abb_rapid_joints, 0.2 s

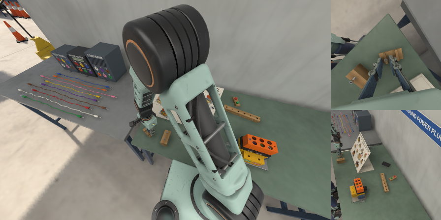R joints -64 36 -7 119 9 26 75, 247 355 37, -1 0 -100, 43 90 -1, 24. Torso joints 411. Base. Camera -11 160 698, 55 20 -81, 33 -94 0
MoveAbsJ [-63.9,35.9,-6.5,118.9,9.4,26.1,75.4], vmax, fine, tool0;
g_MoveTo 23.5;
Set_torso [411.3];
Set_base [0.0,0.0,0.0];

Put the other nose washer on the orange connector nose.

g_MoveTo 10.3;
Set_base [-0.1,-0.2,0.0];
